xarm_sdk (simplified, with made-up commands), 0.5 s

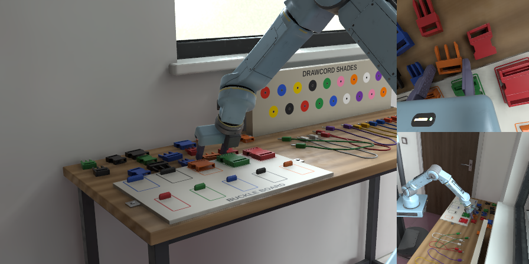R 656 -225 817, 43 -26 -86, -51 -86 0, 55. Base. Camera -1 738 1160, 58 -78 -24, -80 -60 -3
arm.set_servo_cartesian([656.3, -225.1, 817.1, -179.8, -30.2, -31.0])
arm.set_gripper_position(643)
base.move(0.0, 0.0, 0.0)

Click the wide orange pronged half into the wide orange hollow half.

arm.set_servo_cartesian([656.4, -225.0, 817.2, -179.8, -30.2, -31.0])
arm.set_gripper_position(432)
base.move(0.1, -0.1, 0.0)
